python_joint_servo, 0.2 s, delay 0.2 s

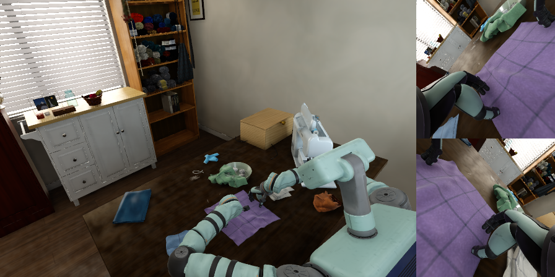R joints 91 48 -66 109 75 -101 109, 599 -59 18, 0 0 -100, 100 5 0, 40, tips 13 13 104, 18 66 105, 4 66 105. L joints 92 64 -71 114 74 -87 101, 604 142 20, 0 0 -100, -100 5 0, 40, tips 13 -13 104, 18 -66 106, 3 -66 105. Torso joints 77. Base. Camera -24 540 845, 76 -44 -47, -54 -84 -8
right.servo_j([1.594, 0.834, -1.153, 1.903, 1.315, -1.758, 1.906])
right.gripper.move(0.040)
right.move_thumb(0.013, 0.013, 0.104)
right.move_index(0.018, 0.066, 0.105)
right.move_middle(0.004, 0.066, 0.105)
left.servo_j([1.605, 1.112, -1.233, 1.996, 1.295, -1.511, 1.760])
left.gripper.move(0.040)
left.move_thumb(0.013, -0.013, 0.104)
left.move_index(0.018, -0.066, 0.106)
left.move_middle(0.003, -0.066, 0.105)
torso.move(0.077)
base.move(0.000, 0.000, 0.000)

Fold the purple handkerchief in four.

right.servo_j([1.582, 0.830, -1.158, 1.900, 1.296, -1.749, 1.905])
right.move_index(0.018, 0.065, 0.105)
left.servo_j([1.600, 1.109, -1.235, 1.996, 1.288, -1.510, 1.762])
